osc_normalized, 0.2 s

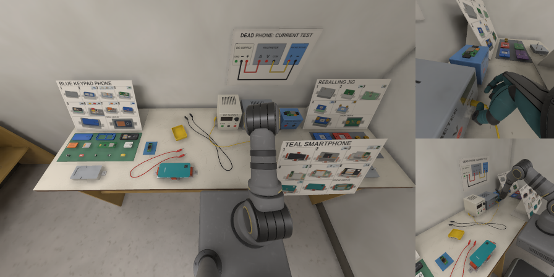R 569 -222 65, 66 5 -75, -12 -98 -17, 15, tips 14 20 90, 14 58 92, 5 37 64. Base. Camera 12 158 736, 57 0 -82, 0 -100 0

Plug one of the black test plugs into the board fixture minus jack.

[0.017, 0.002, 0.181, 0.000, 0.000, 0.000, 0.63, 0.000, 0.000, 0.000, 0.000, 0.000, 0.000, 0.000, 0.000, 0.000, 0.000, 0.000, 0.000]
